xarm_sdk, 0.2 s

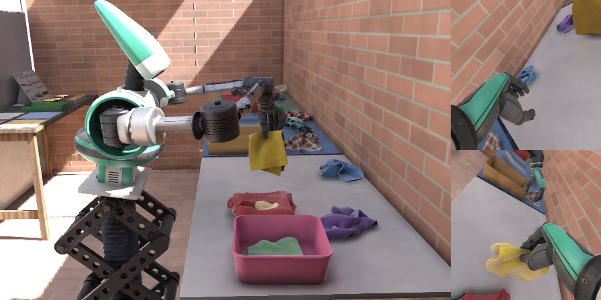R 492 110 229, 1 4 -100, 32 95 4, 3, tips 12 32 124, 21 49 125, 3 50 127, -13 47 122, -28 49 110. L 552 432 180, 11 -8 -99, -81 58 -14, 40, tips 15 -19 124, 21 -74 126, 4 -74 125, -12 -75 122, -28 -77 109. Base. Camera 349 -1437 600, 0 96 -27, 100 0 -2
right.set_servo_cartesian([491.7, 109.6, 228.8, 177.7, 0.1, 161.4])
right.set_gripper_position(23)
right.move_thumb(12.1, 32.0, 124.1)
right.move_index(20.7, 48.7, 125.1)
right.move_middle(3.0, 50.5, 126.8)
right.move_ring(-12.6, 47.4, 122.1)
right.move_little(-27.6, 48.7, 109.6)
left.set_servo_cartesian([552.4, 432.4, 179.6, -171.9, -0.2, -125.6])
left.set_gripper_position(353)
left.move_thumb(14.6, -19.2, 124.1)
left.move_index(21.3, -73.7, 125.5)
left.move_middle(3.7, -74.4, 125.2)
left.move_ring(-12.5, -75.0, 121.6)
left.move_little(-27.6, -76.7, 109.2)
base.move(0.0, 0.0, 0.0)

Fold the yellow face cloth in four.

right.set_servo_cartesian([505.6, 67.2, 233.4, 177.8, 0.1, 155.4])
right.set_gripper_position(0)
right.move_thumb(19.5, 70.2, 106.0)
right.move_index(18.7, 27.1, 114.2)
right.move_middle(5.3, 36.2, 118.7)
right.move_ring(-12.5, 46.9, 121.9)
right.move_little(-27.6, 49.5, 109.5)
left.set_servo_cartesian([552.5, 432.4, 179.8, -171.9, -0.2, -125.6])
left.set_gripper_position(352)
left.move_thumb(14.7, -18.9, 124.1)
left.move_index(21.4, -73.9, 125.6)
left.move_middle(3.7, -74.3, 125.1)
left.move_ring(-12.4, -75.3, 121.6)
left.move_little(-27.5, -76.9, 109.2)
